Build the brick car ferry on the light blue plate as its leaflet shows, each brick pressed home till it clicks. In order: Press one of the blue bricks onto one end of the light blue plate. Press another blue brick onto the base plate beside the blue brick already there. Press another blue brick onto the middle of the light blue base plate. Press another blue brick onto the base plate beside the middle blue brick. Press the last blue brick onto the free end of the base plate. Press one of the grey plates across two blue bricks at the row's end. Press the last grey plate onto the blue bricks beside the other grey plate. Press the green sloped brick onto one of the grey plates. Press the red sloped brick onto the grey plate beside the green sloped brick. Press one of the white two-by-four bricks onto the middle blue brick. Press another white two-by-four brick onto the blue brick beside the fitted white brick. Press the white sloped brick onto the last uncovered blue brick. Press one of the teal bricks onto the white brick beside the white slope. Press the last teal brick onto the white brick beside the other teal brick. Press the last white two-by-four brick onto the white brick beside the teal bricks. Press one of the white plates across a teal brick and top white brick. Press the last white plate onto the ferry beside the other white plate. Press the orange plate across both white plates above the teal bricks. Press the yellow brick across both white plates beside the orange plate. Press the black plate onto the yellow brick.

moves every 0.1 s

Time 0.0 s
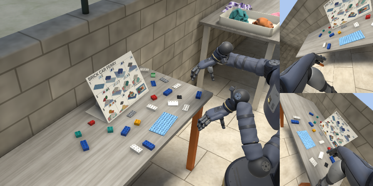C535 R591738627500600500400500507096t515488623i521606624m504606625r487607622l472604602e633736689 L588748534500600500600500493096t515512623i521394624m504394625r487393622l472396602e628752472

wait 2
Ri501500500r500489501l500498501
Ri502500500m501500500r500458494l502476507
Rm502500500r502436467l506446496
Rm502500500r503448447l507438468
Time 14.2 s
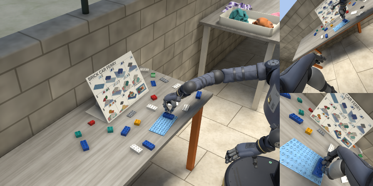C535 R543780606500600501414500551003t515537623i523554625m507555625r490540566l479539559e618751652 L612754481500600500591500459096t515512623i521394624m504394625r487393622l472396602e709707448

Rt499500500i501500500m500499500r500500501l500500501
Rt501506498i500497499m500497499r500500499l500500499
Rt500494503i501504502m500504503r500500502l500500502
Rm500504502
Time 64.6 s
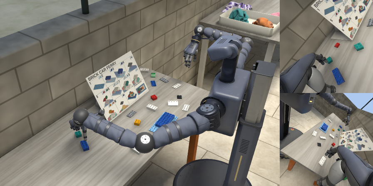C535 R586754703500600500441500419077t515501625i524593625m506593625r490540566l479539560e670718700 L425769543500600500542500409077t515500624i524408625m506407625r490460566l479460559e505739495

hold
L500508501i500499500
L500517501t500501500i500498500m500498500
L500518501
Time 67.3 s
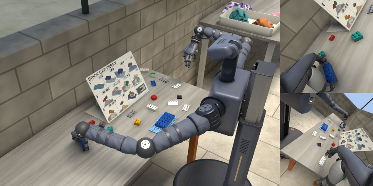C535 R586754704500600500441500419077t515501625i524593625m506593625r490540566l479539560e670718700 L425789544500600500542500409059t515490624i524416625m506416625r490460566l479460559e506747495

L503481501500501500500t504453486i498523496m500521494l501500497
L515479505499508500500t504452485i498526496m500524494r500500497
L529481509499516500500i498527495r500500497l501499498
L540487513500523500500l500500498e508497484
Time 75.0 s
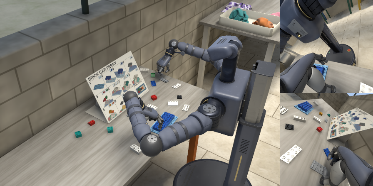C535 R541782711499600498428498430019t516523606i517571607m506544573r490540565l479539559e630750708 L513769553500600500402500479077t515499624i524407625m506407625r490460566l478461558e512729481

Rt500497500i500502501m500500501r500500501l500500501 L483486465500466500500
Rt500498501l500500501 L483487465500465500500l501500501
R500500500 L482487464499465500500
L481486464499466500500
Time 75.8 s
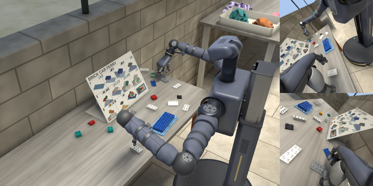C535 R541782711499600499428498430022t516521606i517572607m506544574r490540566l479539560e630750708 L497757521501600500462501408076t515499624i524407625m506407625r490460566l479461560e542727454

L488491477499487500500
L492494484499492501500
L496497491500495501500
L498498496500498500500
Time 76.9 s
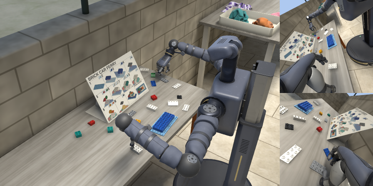C535 R541782711499600499428498430022t516521606i517572607m506544574r490540566l479539560e630750708 L494754515500600500473500404076t515499624i524407625m506407625r490460566l479461560e546727452

hold
hold
hold
R500508499
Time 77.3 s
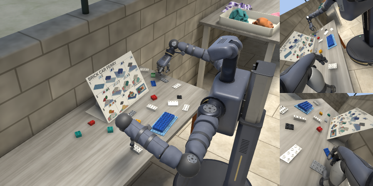C535 R541783712499600499428498430022t516521606i517572607m506544574r490540566l479539560e630750708 L494754515500600500473500404076t515499624i524407625m506407625r490460566l479461560e546727452

R500517498
R501523498
R500525499
R500520500
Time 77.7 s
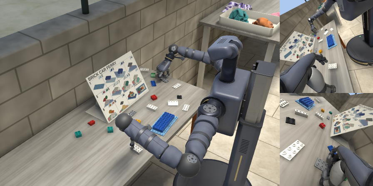C535 R542793711499600498428498430022t516521606i517572607m506544574r490540566l479539560e631753707 L494754515500600500473500404076t515499624i524407625m506407625r490460566l479461560e546727452

R500513500
R500506500
hold
hold
R500500500500499499500t501504500i500496500
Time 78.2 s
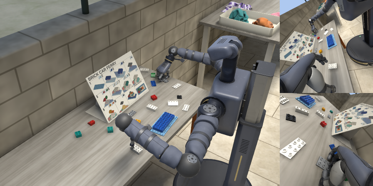C535 R541795711499600499428498430022t516521606i517572607m506544574r490540566l479539560e631754707 L494754515500600500473500404076t515499624i524407625m506407625r490460566l479461560e546727452

Rt501505500i500495500
hold
Ri500495500
Rt499497500i500499500
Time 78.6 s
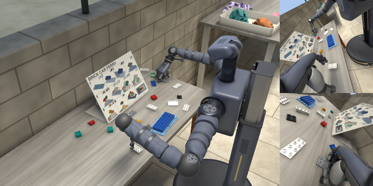C535 R541795711500600499429499430016t517525607i517568608m506544574r490540566l479539560e631754707 L494754515500600500473500404076t515499624i524407625m506407625r490460566l479461560e546727452

Rt499500499i500498499m500500499l500500499
R501499501t500502498i501497498m500500497r500500497l500500497
R501496500t501504499i501496499l501500497
R500488499500498501500t501505499i501495499m500500497r500500497
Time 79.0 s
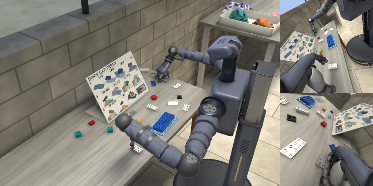C535 R542794711500600499429499430016t517525606i518567607m506544571r490540564l479539557e631754707 L494754515500600500473500404076t515499624i524407625m506407625r490460566l479461560e546727452

R500481497500495501500i501494498m500500497r500500497l501501497
R500474486500487500500t500505498i501493497m500500497
R500471473500477499500m500500497r500500497
R500477464500470499500m500500497r500500497l500500498
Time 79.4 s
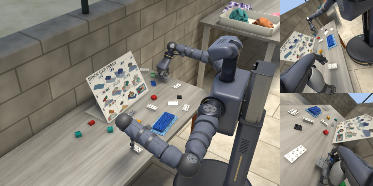C535 R542784705499600499445498417016t518525607i518567608m506544568r490540561l479540555e626752708 L494754515500600500473500404076t515499624i524407625m506407625r490460566l479461560e546727452

R501486459500467500500
R502492458500465500500i501493498m500500497r500501497l500500498
R502495459500464499500e470500495 L501500500
R501498460499464499500e471493496
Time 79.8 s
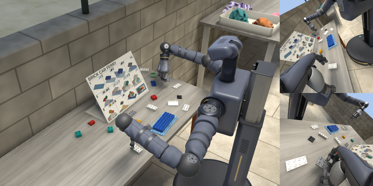C535 R542779689500600499488499401016t518525607i518567608m506544565r490541558l479540553e614753706 L494754515500600500473500404076t515499624i524407625m506407625r490460566l479461560e546727452

R500499460499464499500t499505498i501493497m500501498r500501499l500501499e472485497
R501499460500465499500e471483496
R501499459500465500500e470482494
R502499458499465500500r499501499l500501499e468480492
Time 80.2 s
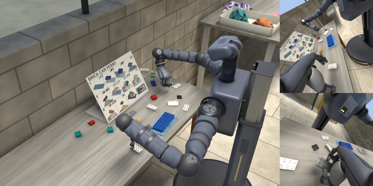C535 R542779671501600500542499409016t517525607i518567608m506545563r490542557l478541551e601746704 L494754515500600500473500404076t515499624i524407625m506407625r490460566l479461560e547727452

R502499456499467499500e466478489
R502500455499470499500e465476486
R501500454499475500500e467476484
R502499451500484500500e470477483 Le499502499
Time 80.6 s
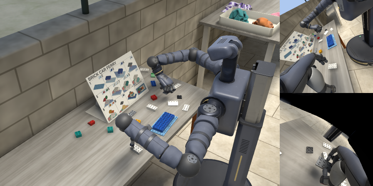C535 R543779651502600500580498440016t517525607i518567608m506545563r490542556l478542551e586735699 L494754515500600500473500404076t515499624i524407625m506407625r490460566l479461560e547727452

R502499447500493500500e473485482
R502499442499498500500e472496478 Le499501500
R502500439e471500475
R502501439
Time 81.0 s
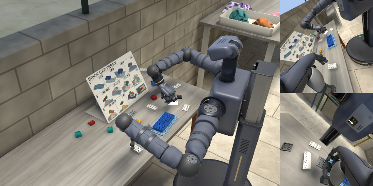C535 R544779623502600500586498449016t517525607i518567608m506545563r490542556l478542551e573732689 L494754515500600500473500404076t515499624i524407625m506407625r490460566l479461560e546728452

R502501441
R502506450
R502511462
R501514478
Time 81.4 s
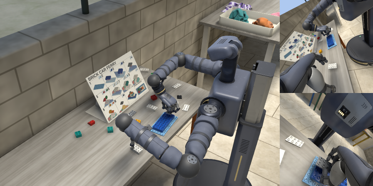C535 R544781603502600500586498449016t517525607i518567608m506545563r490542556l478542551e562735676 L494754515500600500473500404076t515499624i524407625m506407625r490460566l479461560e546728452

R500514492
R500508499
R500503500
R500500500 L500500500
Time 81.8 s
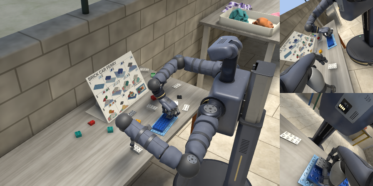C535 R544786599502600499586498449016t517525607i518567608m506545563r490542556l478542551e561737675 L494754515500600500473500404076t515499624i524407625m506407625r490460566l479461560e546728452

hold
hold
hold
R499501500502501499500
R498503500504501497500
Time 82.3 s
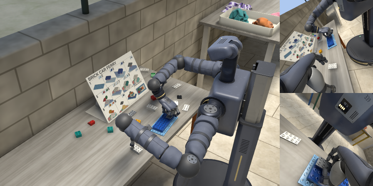C535 R544786599503600500586498448016t517525607i518567608m506545563r490542556l478542551e561737674 L494754515500600500473500404076t515499624i524407625m506407625r490460566l479461560e546728452

R498504499
R499504499
R500504500
R501504501
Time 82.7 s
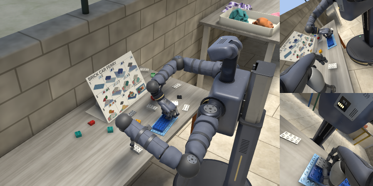C535 R544787599505600503585497448016t517525607i518567608m506545563r490542556l478542551e560738673 L494754515500600500473500404076t515499624i524407625m506407625r490460566l479461560e546728452

hold
R500502500
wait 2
R500501500t500503499i500496499
R500500501t500500501i500499500
Rt500498500i500502500
R500499500t500497500i500503500
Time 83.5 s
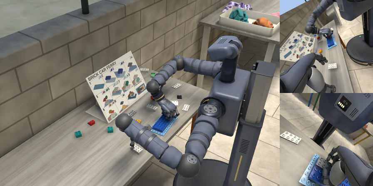C535 R544788599505600503585497448017t517524607i517568608m506545563r490542556l478542551e560738673 L494754515500600500473500404076t515499624i524407625m506407625r490460566l479461560e546728452

R500496500t500496500i500504500
R500493500500500501500t500498500i500504500m500499504r500500503l500499503
R501493500498500502500m500498507r500499503
R502493500497500503500t500500499i499501499m500498508r500498507l501498506
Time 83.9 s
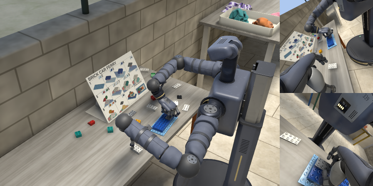C535 R544785599503600502585498448021t517522607i517572608m506543566r490542558l478541553e561737674 L494754515500600500473500404076t515499624i524407625m506407625r490460566l479461560e546728452

R502496500498500502500m500500506l501499504
R501499500499500501500m500501505l500500503
R500500500r500500502l500500502
Rr500500502
Rt500504500i500496500m500500501r500500503l501499503
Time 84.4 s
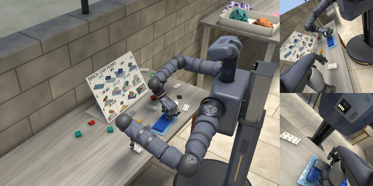C535 R544784599501600499586499448021t517522606i517572607m506544574r490540564l478540558e561737675 L494754515500600500473500404076t515499624i524407625m506407625r490460566l479461560e546728452

Rt501512500i502488500l501499502
R500501500500500499500
R500504500i501489500
R500506500t500504500i500495500
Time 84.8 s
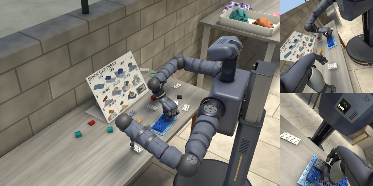C535 R544785599502600499586498448004t518533606i518560608m506543574r490540566l479539560e561738675 L494754515500600500473500404076t515499624i524407625m506407625r490460566l479461560e546728452

R500507500t500503500i500496500
R500507500t499500500i500499500
R500509501t500496499i501496499m500500499r500500499l500500499
R500512501t500499499i501495499m500500497r500500497l501500497
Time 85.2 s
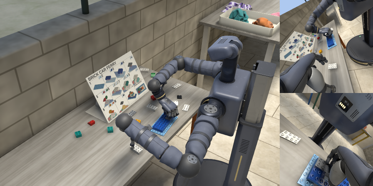C535 R544787599502600499585498448000t517535605i519556606m506543574r490540566l479539560e561739675 L494754515500600500473500404076t515499624i524407625m506407625r490460566l479461560e546728452

R500516501500500500500t501500500
R499518502m500500497r500500497
R500516503t500500502m500500497r500500497l501500497
Rm500500497
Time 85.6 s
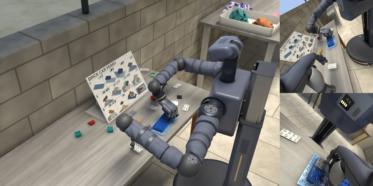C535 R544788598501600499586498448000t518537601i520553603m506543570r490540562l479539556e561740674 L494754515500600500473500404076t515499624i524407625m506407625r490460566l479461560e546728452

Rm500500497r500500497
Rm500500497r500501497l500500498 L498500502
R499512504t500498504r500500498
R499499503500502500500t500496504i499504504m500500501r500501500l500501500
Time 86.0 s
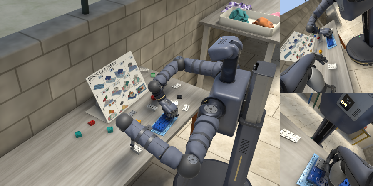C535 R545788598501600499585498448000t518537601i520552603m506543566r490540559l479539553e562740674 L494754515500600500473500404076t515499624i524407625m506407625r490460566l479461560e546728452

R496485502500506500500t500490505i498512505m500499503r500501503l500500503e502490505
R487480503499516500500t499489504i497517503m500500507r500500504e504487508
R480484504500526500500t499490503i498514501r500500502l500499503e509491514 L501499499
R475491506500533500500t499495501m500501504r500500502e513495518
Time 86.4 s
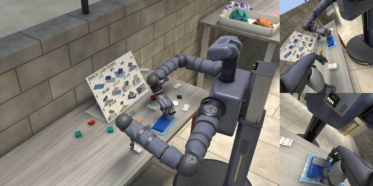C535 R539782600501600499571499430015t517526607i517568608m506543572r490540563l479539557e564736678 L494754515500600500473500404076t515499624i524407625m506407625r490460566l479461560e546728452

R473495506500537500500r500500502l500500502e514495518
R474498506500539500500m500500501e515495518
R476499506500539500500r500500502l500500502e515495517
R478500506500538501500r500500502e515492516
